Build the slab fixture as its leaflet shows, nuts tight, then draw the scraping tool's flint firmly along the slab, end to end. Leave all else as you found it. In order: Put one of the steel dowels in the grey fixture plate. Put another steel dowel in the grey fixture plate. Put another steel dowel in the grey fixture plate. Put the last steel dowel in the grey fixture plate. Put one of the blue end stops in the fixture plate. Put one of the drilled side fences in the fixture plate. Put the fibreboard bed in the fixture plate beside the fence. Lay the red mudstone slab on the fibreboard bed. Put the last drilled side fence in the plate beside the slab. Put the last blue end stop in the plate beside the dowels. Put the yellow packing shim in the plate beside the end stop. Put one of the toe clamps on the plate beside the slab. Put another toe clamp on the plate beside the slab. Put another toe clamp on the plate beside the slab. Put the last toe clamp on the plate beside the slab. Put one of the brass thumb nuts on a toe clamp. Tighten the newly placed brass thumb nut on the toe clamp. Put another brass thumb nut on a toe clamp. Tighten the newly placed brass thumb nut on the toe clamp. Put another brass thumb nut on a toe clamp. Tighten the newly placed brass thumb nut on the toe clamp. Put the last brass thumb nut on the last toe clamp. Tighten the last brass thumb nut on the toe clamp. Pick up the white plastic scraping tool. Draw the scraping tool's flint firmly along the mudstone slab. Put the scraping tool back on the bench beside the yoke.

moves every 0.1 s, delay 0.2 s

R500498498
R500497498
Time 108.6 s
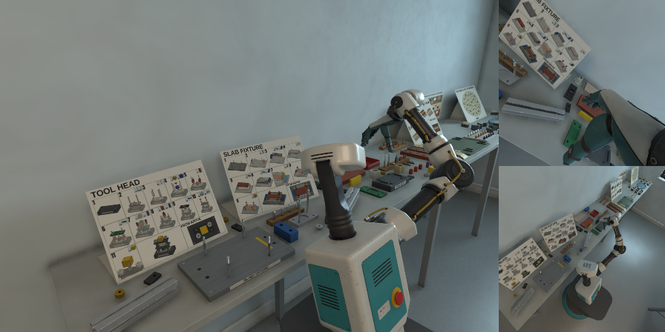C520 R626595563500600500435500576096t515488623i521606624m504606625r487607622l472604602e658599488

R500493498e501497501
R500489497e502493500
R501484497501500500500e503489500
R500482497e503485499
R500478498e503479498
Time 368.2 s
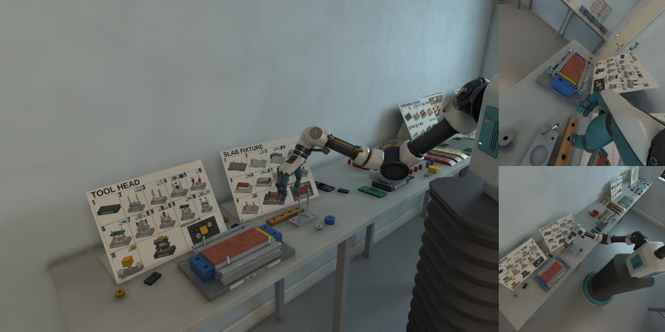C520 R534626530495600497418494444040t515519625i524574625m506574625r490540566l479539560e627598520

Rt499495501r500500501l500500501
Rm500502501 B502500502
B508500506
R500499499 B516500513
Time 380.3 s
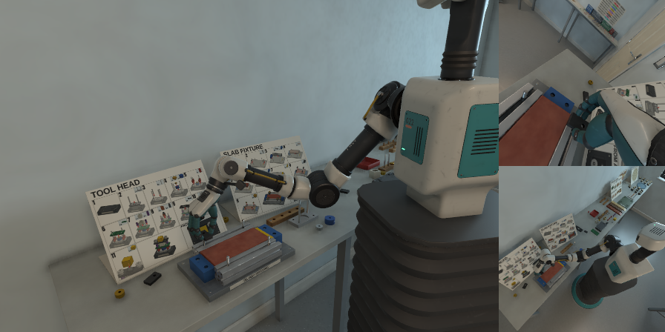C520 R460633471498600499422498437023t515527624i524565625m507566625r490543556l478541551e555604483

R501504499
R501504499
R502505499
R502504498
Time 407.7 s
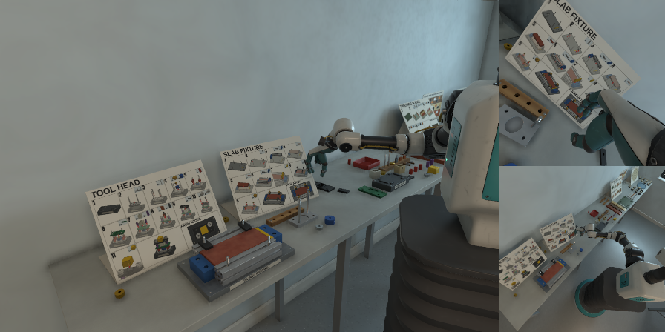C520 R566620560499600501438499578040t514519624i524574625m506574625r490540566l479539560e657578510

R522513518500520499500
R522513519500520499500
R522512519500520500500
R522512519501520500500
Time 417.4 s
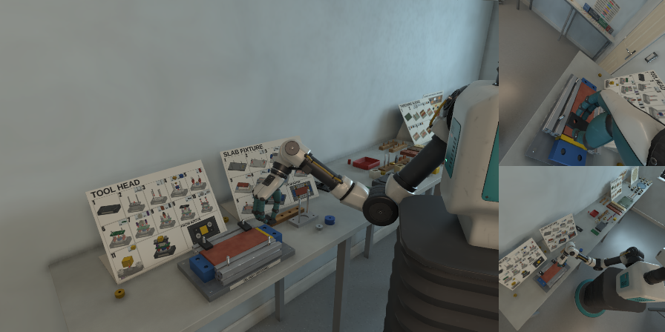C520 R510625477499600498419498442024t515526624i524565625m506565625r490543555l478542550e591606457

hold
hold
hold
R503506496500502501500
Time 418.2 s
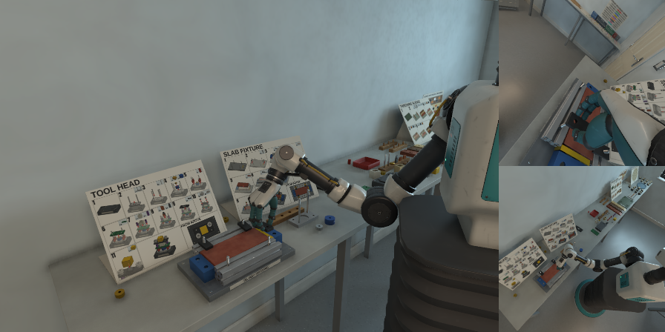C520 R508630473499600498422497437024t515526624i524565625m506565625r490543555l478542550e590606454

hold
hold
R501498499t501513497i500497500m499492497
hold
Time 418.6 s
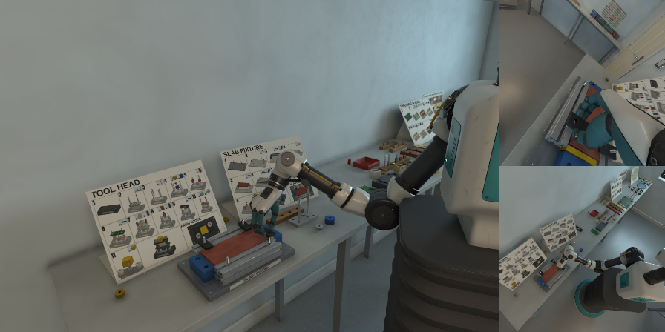C520 R509633473498600498422497437024t515526624i524565625m506565625r490543555l478542550e591607453

R501500499
R502502498
R502504498
R502504498
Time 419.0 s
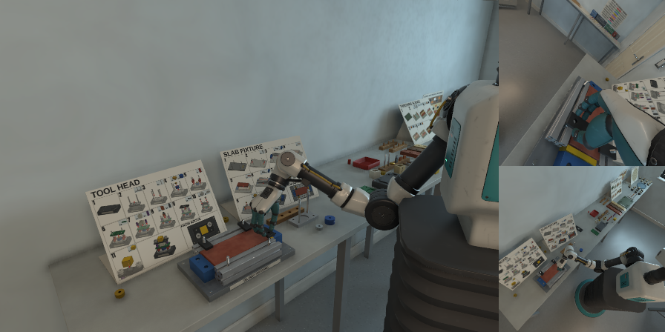C520 R509634473498600498422497437023t515527624i524566625m506565625r490543555l478542550e592607453

R501504499
R500504499
R500504499
R500504498
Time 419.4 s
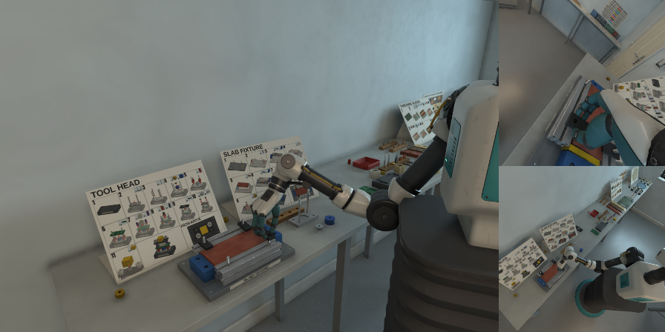C520 R509636473498600498422497437023t515527624i524566625m505565625r490543555l478542550e592608453

R501504498
R501504498
R500504499
R500505499
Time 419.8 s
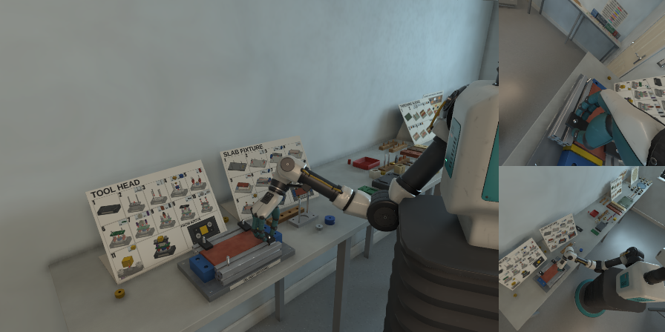C520 R509638473498600498422497437023t515527624i524566625m505565625r490543555l478542550e593608453

R500504499
R501504499
R501503499
hold
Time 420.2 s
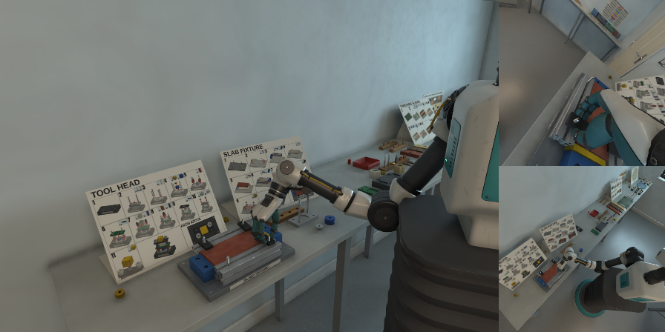C520 R509641473498600498422497437023t515527624i524566625m505565625r490543555l478542550e594608453

hold
hold
Rt500507498i500498499m500496498
Rt500501500i500499500m500499500
Rt500498500i500502500m500502500
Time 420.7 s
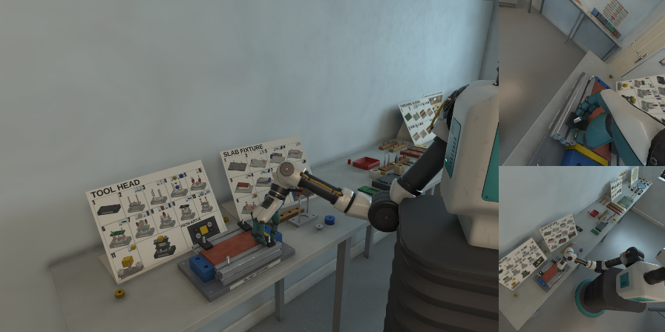C520 R509642473498600498422497437023t515527624i524566625m505565625r490543555l478542550e594609453

Rt500496500i500504500m500504500
Rt500495500i500506500m500506500r500499502l500499501
R500499498r500498504l500499503
Rt500498500r500496505l501498506
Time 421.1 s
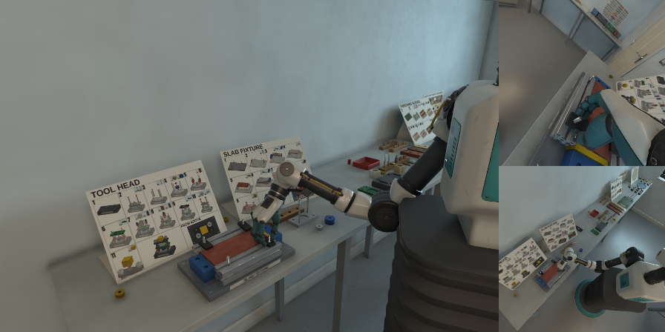C520 R509642473498600498422497437028t515525624i524568625m506567625r490543555l478542550e594609453

Ri499501500m501501500r500498506l500499504
Ri499500500
Rl500500502
Rr500500502
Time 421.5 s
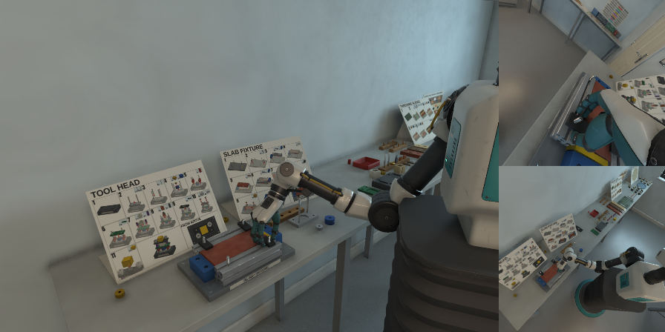C520 R509642473498600498422497437036t515521624i524573625m506572625r490540561l478540555e594609452

Rr500500502
Rr500500502l500500502
R500497500t500498500i500502500m500502500r500500502
R498484503l501500501
R493471509l501499501
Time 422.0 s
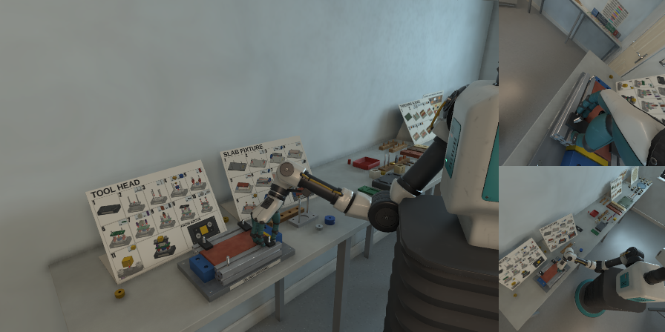C520 R509642473498600498422497437036t515521624i524572625m507572625r490540565l478540558e594609452

R483471523
R475484536
R471494542
R472497541
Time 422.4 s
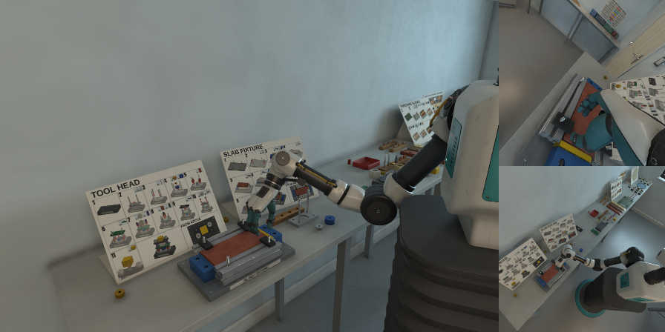C520 R504634479498600498422497437040t515519624i524574625m507574625r490540566l479539559e589605457

R475498535
R480498528
R489498515
R496497505
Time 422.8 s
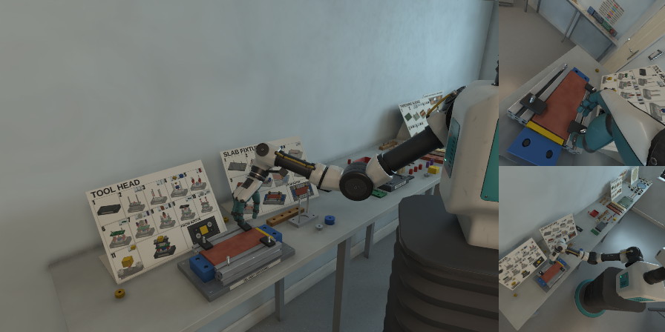C520 R493633494499600497422498437040t515519624i524574625m507574625r490540566l479539559e578592469

hold
hold
hold
R496500504t500511500i500489500m500489500
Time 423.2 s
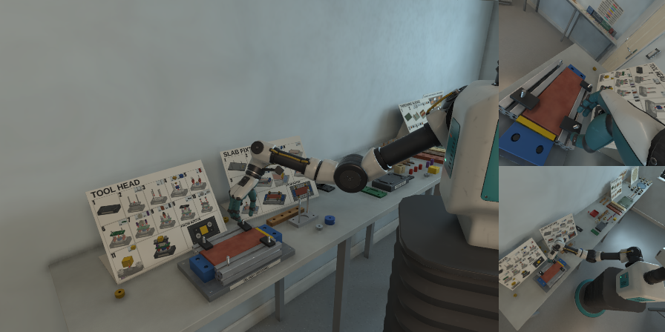C520 R491633497498600498422497437040t515519624i524574625m507574625r490540566l479539559e575587472

R493500508t500512500i500488500m500488500
R493499508t500512500i500487500m500487500
Rt500505499i500497499m500497499
Rt502517494i499491497m499492496r500501498l500500498
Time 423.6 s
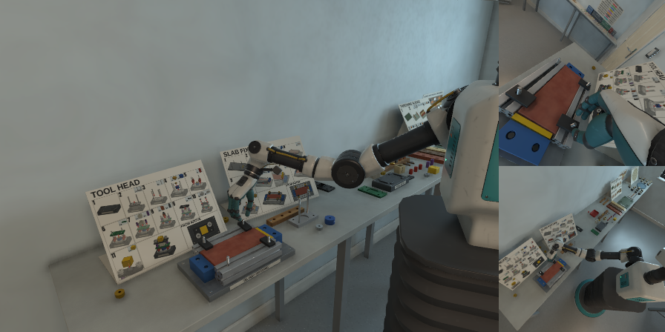C520 R489633499499600498422497437021t515529624i524565626m507564626r490540566l479539559e573584474

Rt500503499i500497499m500498499r500501500l501500500
Rt501513496i499491498m499492498r500500498l500500499
Rt502519491i498489496m499489495r500500497l500501498
Rt500498501i500501501m500500501r500500501l500500501
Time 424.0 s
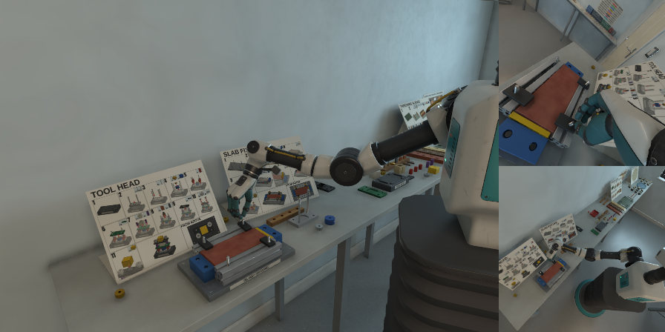C520 R488633499498600498422497437002t516540622i523556624m506557624r490541565l479539559e572582474

Rt500504499i500498500m500499500r500500499l500500499
Rt499488505i501505502m501508504r500500502l500500502
R501499499r500500501
R502501499
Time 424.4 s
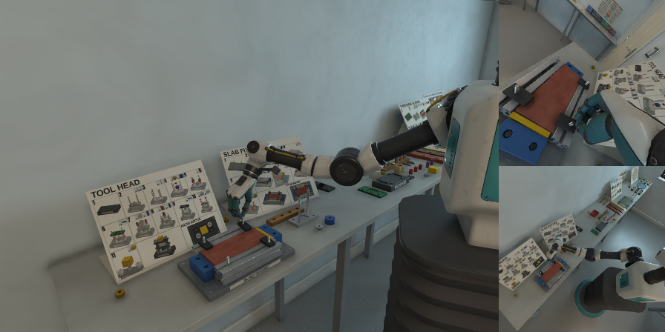C520 R488633499498600498422497437000t516544621i523555624m506554623r490540564l479539558e572582474

R503503500
R503504500t500499500
R502504499
R501504498
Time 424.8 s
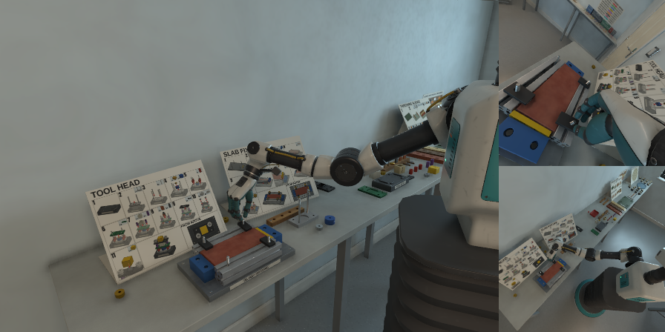C520 R489635500498600498422497437010t515534625i524559625m506560625r490540566l479539559e572582474

R500504498
R500504498
R500504499
R501504499
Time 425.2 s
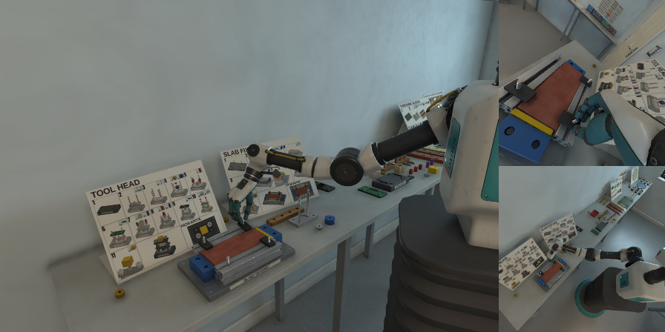C520 R489637500498600498422497437011t515534624i524559625m506560625r490540566l479539559e572582474

R501504499
R501504498
R501503498
hold
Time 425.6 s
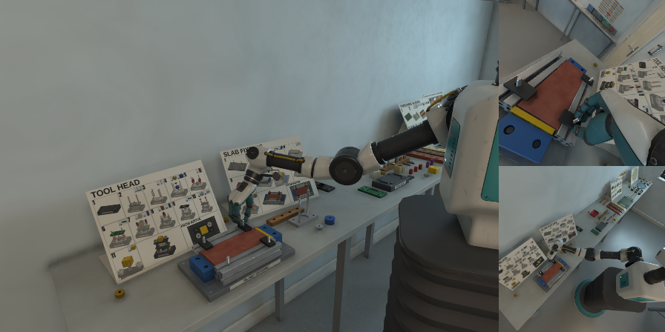C520 R489640500498600498422497437011t515534624i524559625m506560625r490540566l479539559e571581475

hold
R505484502500502499500t500491500i500511500m500511500
R511469508500504499500t500485500i501519500m500519500
R523467519501508500500i500515500m500515500
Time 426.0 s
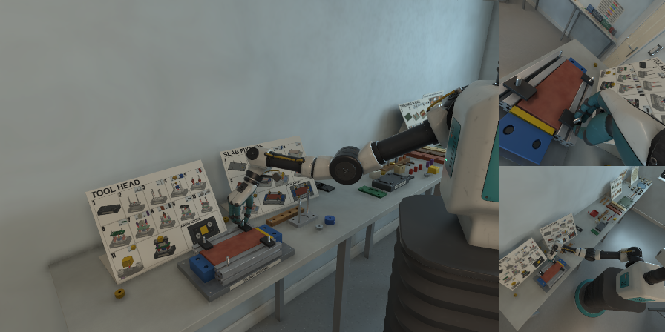C520 R489640500498600498422497437011t515534624i524559625m506560625r490540566l479539559e571581475

R536479529500512500500i500507500m500506500
R544489536500515500500i499500500
R545493538500515500500m500498500
R545495537500515500500i500499500
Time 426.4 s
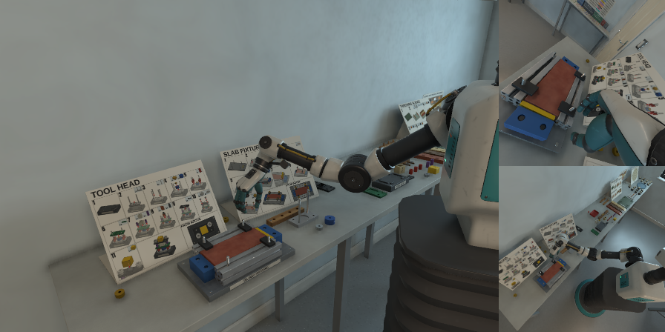C520 R498630509498600499415498448041t515520624i524576625m506576625r490540566l479539559e580589478

R544495537500515499500
R544495537500516499500
R543495537500515500500
R542495536500515500500
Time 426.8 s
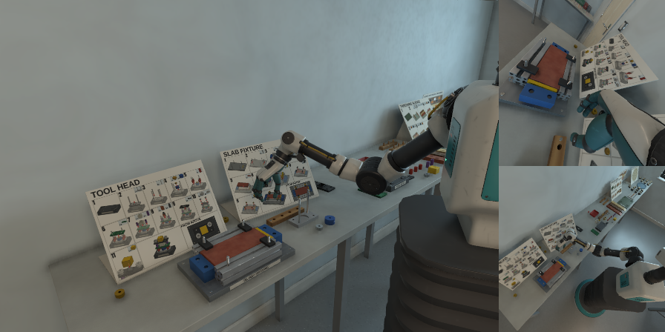C520 R515628526498600499406498467041t515519624i524575625m506574625r490540566l479539559e597596487

R538495532500513500500
R524496519500508500500
R510497507
hold
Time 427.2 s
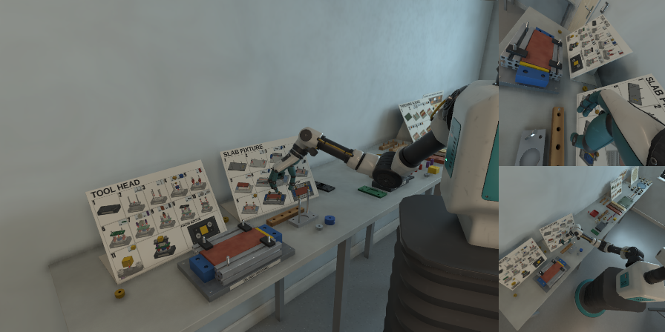C520 R530627540498600499401498485040t515519624i524575625m506574625r490540566l479539559e614595497

hold
hold
hold
B500498498
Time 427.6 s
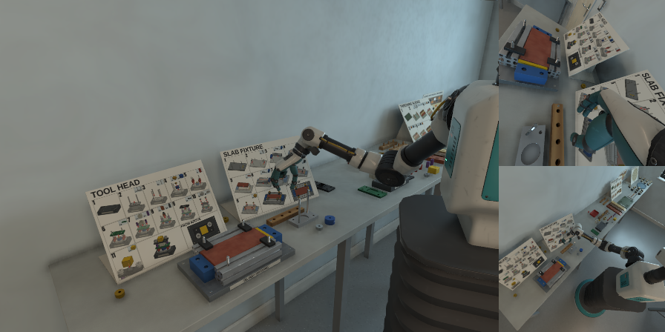C520 R531627541498600499401498486040t515519624i524575625m506574625r490540566l479539559e616595499

B500493492
B499486484
B499478475
B499471468
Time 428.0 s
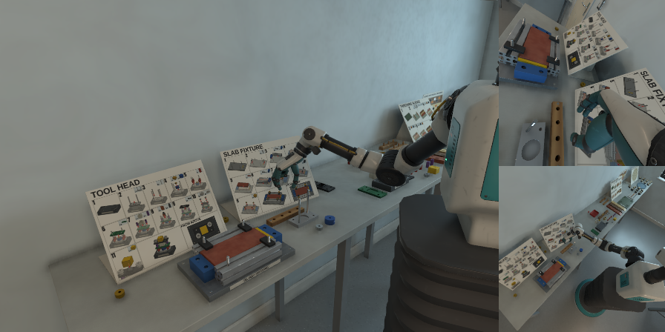C520 R533626544498600500401498488040t515519624i524575625m506574625r490540566l479539559e618595500

B498465460
B497460454
B497455449
B497452446
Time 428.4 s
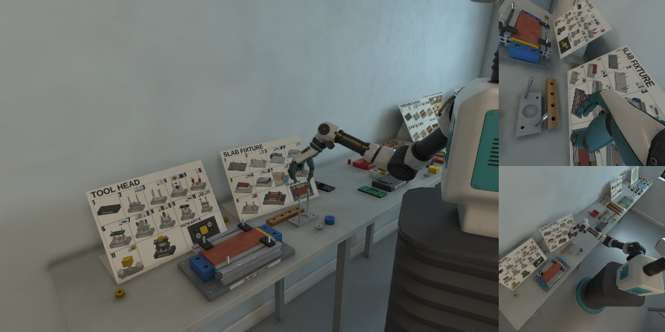C520 R558627567498600500400498499040t515519624i524575625m506574625r490540566l479539559e637594513

B496451444
B496450444
B496451445
B496453447
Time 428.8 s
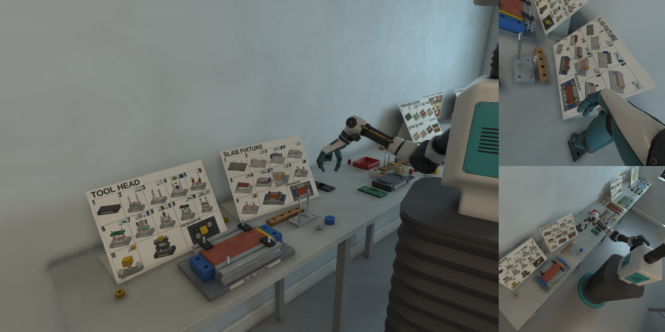C520 R590627589498600500401498513040t515519624i524575625m506574625r490540566l479539559e658595524

B497456450
B498461455
B498465460
B498472469
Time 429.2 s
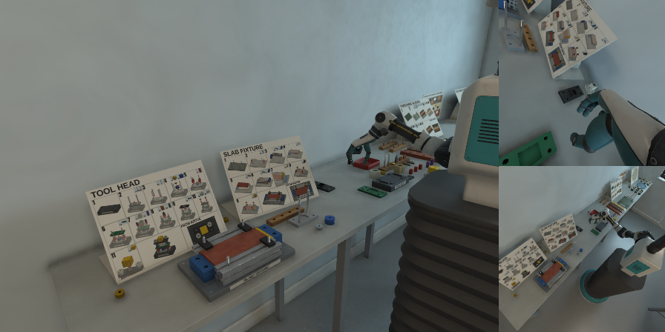C520 R628627608498600500404498528040t515519624i524575625m506574625r490540566l479539559e685595533

B499479477
B499487485
hold
hold
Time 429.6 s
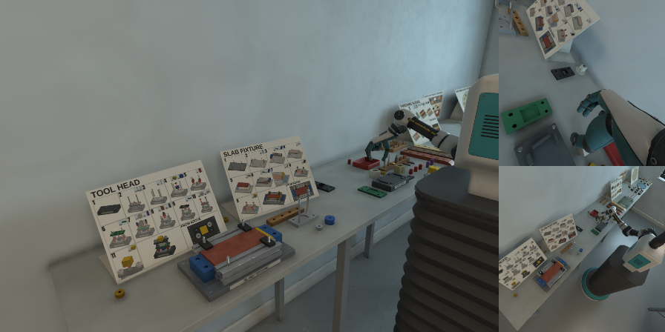C520 R650627616498600500407498536040t515519624i524575625m506574625r490540566l479539559e703595537

hold
hold
hold
hold
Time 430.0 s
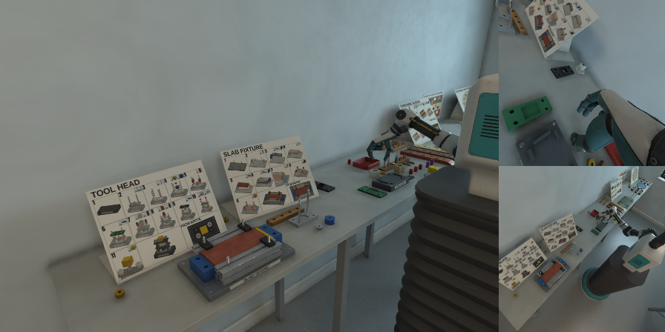C520 R651626616498600501407498537040t515519624i524575625m506574625r490540566l479539559e705595537

hold
hold
hold
hold
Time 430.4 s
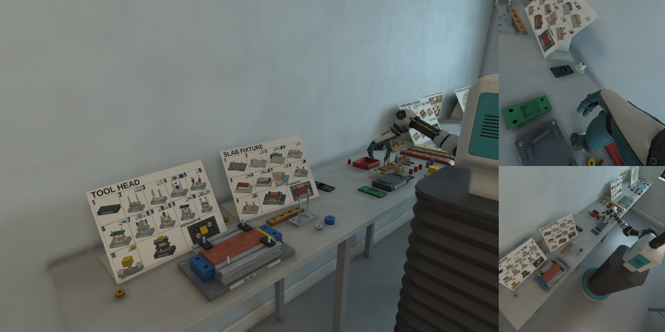C520 R652627617498600500407498537040t515519624i524575625m506574625r490540566l479539559e705595538

hold
R515504503500505500500
R531510507500511500500
R544515509500515500500
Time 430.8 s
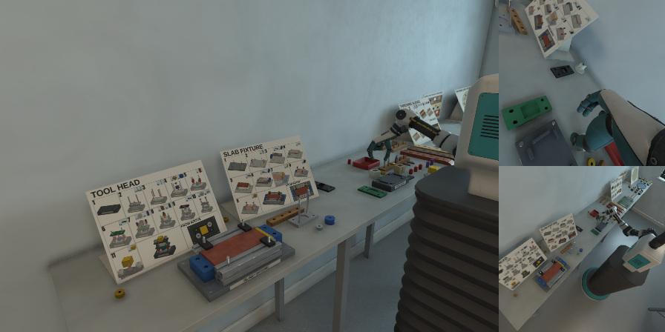C520 R652627617498600501407498537040t515519624i524575625m506574625r490540566l479539559e705595538

R547516510500517500500
R548517510500517500500
R547517511501517500500
R547517511501517499500
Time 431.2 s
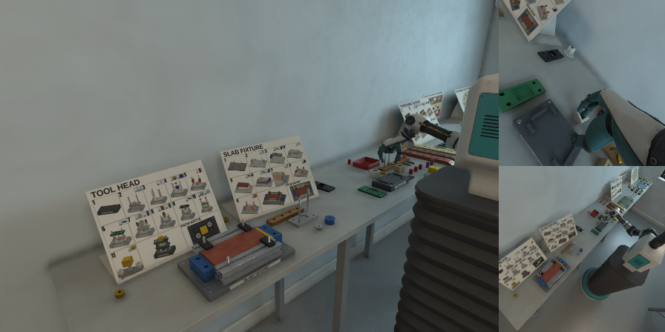C520 R669633622498600500417498555040t515519624i524575625m506574625r490540566l479539559e717593536

R546516511500517499500
R544516510500516500500
R541516509501515500500
R531517506501512499500
